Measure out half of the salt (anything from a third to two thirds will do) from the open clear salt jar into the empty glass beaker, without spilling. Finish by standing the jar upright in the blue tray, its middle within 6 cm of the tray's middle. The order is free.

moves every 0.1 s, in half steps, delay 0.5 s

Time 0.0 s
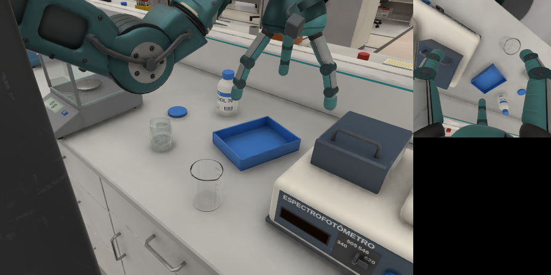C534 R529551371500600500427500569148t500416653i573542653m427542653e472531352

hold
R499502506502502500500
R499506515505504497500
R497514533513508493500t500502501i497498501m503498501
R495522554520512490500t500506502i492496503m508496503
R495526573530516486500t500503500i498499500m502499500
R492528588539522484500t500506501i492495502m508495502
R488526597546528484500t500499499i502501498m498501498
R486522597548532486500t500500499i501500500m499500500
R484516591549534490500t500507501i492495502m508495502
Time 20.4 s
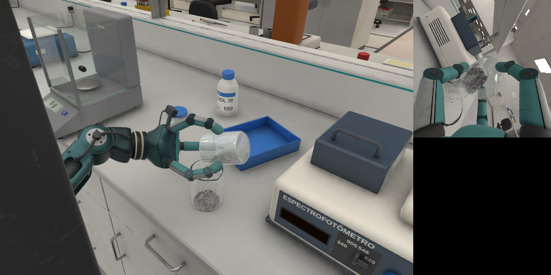C534 R502585373596486476473446421059t500463652i532519652m466520652e414591313

hold
hold
hold
hold
hold
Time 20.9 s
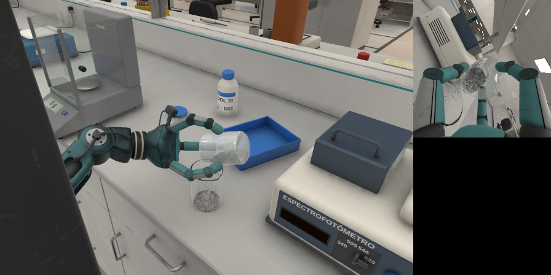C534 R502585373596486476473446421059t500463652i532519652m466520652e414591313

hold
hold
R502498500501500504500
R504498497504502509500
R505500497510502518500
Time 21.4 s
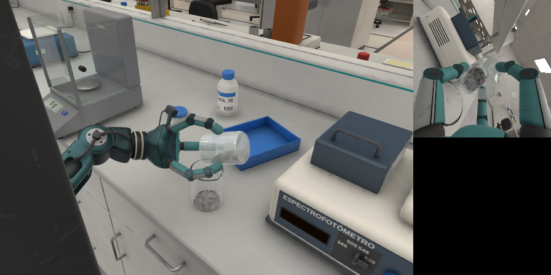C534 R502585373596486476473446421059t500463652i532519652m466520652e414591313

R507500494514500526500
R509496494516500529500
R511490494517500531500
R509486496517500531500
R509484496517500531500
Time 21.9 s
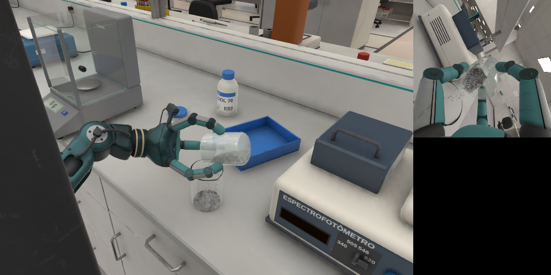C534 R503585373597495475476447419059t500463652i532519652m466520652e415591314

R511484496517500531500
R511486496519500531500
R512486498519502531500
R513484503517504531500
R516482517517506531500
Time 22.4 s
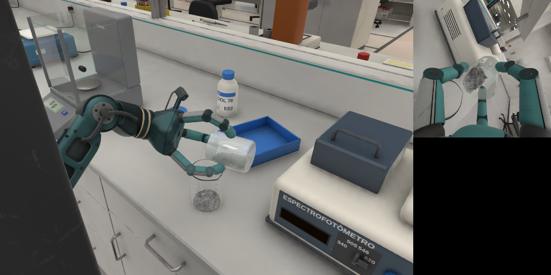C534 R505584371594527477491455411059t500463652i532519652m466520652e418591319

R519480531517508531500
R523478540518512529500
R524478546518514527500
R526480554518516527500
R526482558520516526500
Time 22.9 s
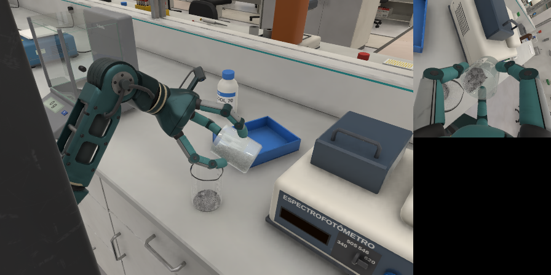C534 R508580372581556482500470405059t500463652i532519652m466520652e430588330

R527486560519516525500
R527488562519518525500
R527494562521518522500
R527498562523518520500
R525504560525518519500
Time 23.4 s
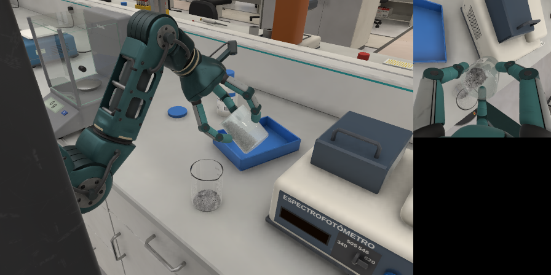C534 R514576386560578485493486401059t500463652i532519652m466520652e447576345

R525508558525516519500
R522514555525516519500
R521520551526516519500
R520526547528514519500
R517530541528512519500
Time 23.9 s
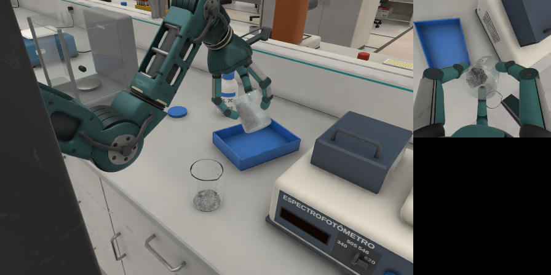C534 R521575403539592493477502403059t500463652i532519652m466520652e458564355

R514536536530510518500
R512542530530508516500
R508552521525506513500
R505558515518502508500
R504552507509500504500
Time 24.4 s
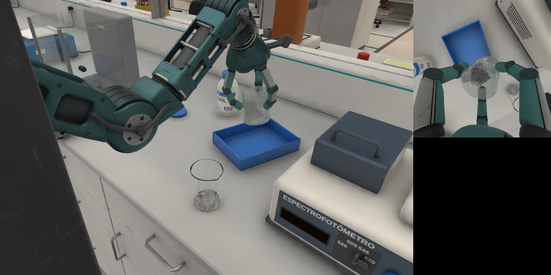C534 R526581418520597512461519410059t500463652i532519652m466520652e464558356

R501536504
R500518500
hold
hold
hold
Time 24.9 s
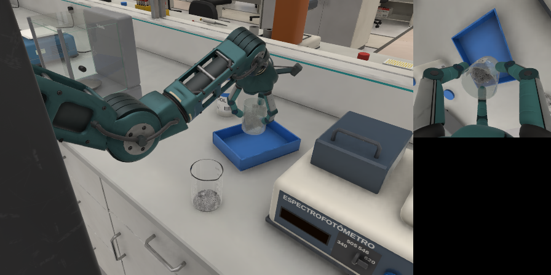C534 R528595424510595529454531417059t500463652i532519652m466520652e464561352

hold
hold
hold
hold
hold
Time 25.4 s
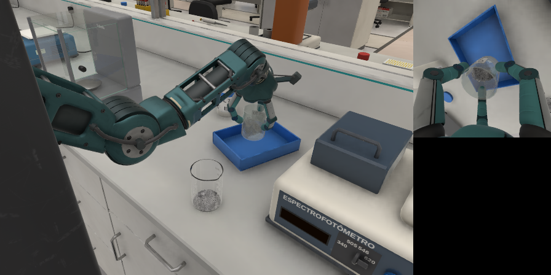C534 R528597424510595530454531417059t500463652i532519652m466520652e464561352

hold
hold
hold
hold
hold
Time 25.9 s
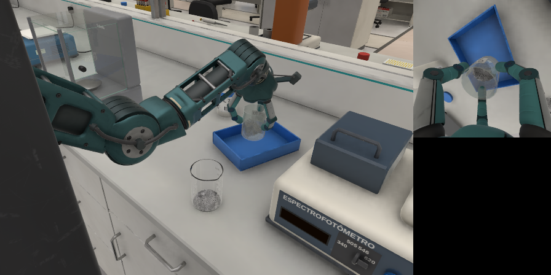C534 R528597424510595530454531417059t500463652i532519652m466520652e464561352

hold
hold
hold
R500506500
R500514500
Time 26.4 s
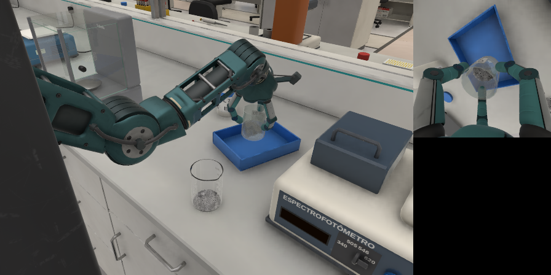C534 R528597424510595530454531417059t500463652i532519652m466520652e464561352

R498526500
R498534500
R500536500
R500530500
R500520498
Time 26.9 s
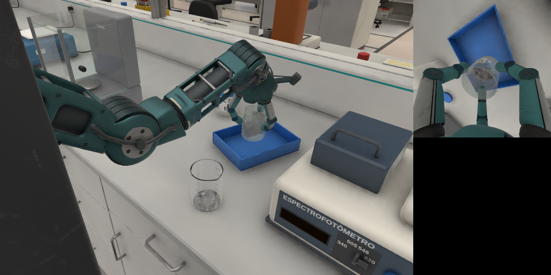C534 R528599424510595530454531417059t500463652i532519652m466520652e464562352

R500516498
R500512500
R500510500
hold
hold
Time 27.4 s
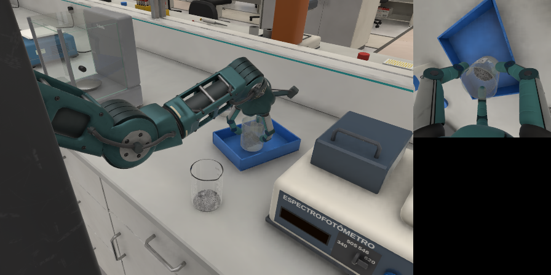C534 R528607424510595530454531417059t500463652i532519652m466520652e463563351

hold
Rt500512497i485491495m517491495
Rt500506498i493496498m508496498
Rt500499500i501500500m500500501
Rt500499500m499501500
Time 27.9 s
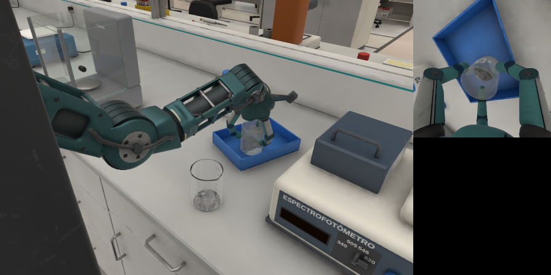C534 R528609424510595530454531417059t500463652i533519652m466520652e463563351

Rt500499500i501501500m499501500
R500502500t500498500i502501500m498501500
Rt500496500i503502500m497502500
Rt500490500i508504500m493504500
Rt500492500m494503500
hold
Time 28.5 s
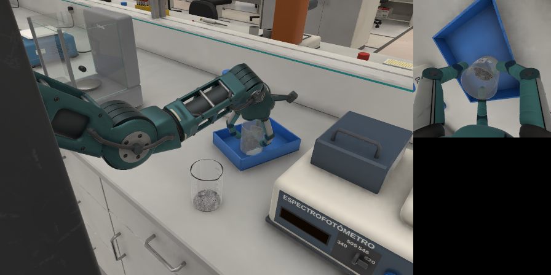C534 R528609424510595530454531417063t500461652i534520652m464521653e463563351

hold
hold
Rt500499500i501501500
R500492500
R500484500
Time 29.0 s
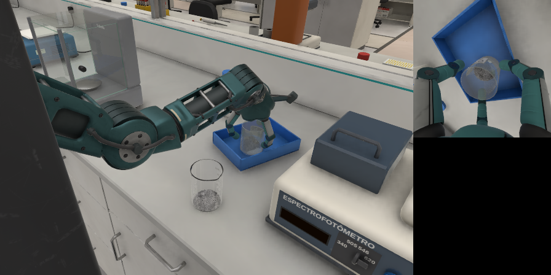C534 R528609424510595530454531417079t500452652i541524652m458524653e463563351

R500466500t500497500i503502500m497502500
R498448498t500499500i501501500m499501500
R497434496t500494500i505503500m495503500
R495426495t500499500i501500500m499501500
R490428490t500494500i505503500m495503500
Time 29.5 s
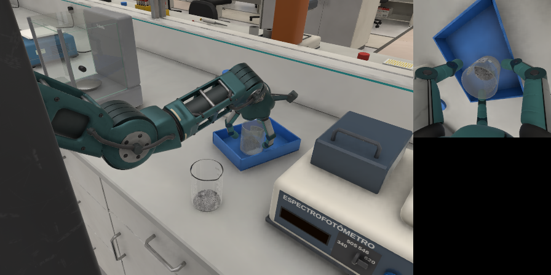C534 R528608424511595530454531417082t500451652i543525652m457525653e463563351

R482440483t500494500i505503500m495503500
R482460481
R485478485
R490492492
R497498496
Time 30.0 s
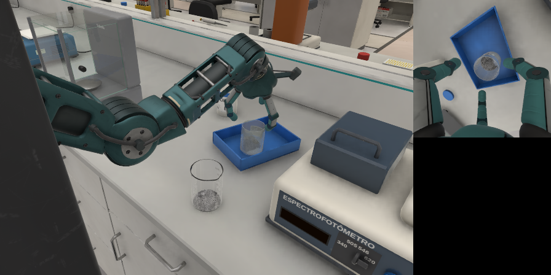C534 R527590423511595530454531417091t500446652i547527652m454527653e464562352

hold
hold
hold
hold
hold
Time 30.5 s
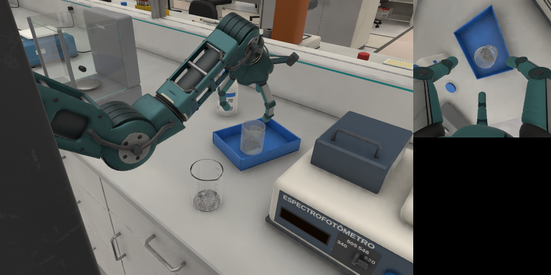C534 R524584420511595530454531417101t500441652i551529652m449529653e463563351

hold
hold
hold
hold
hold
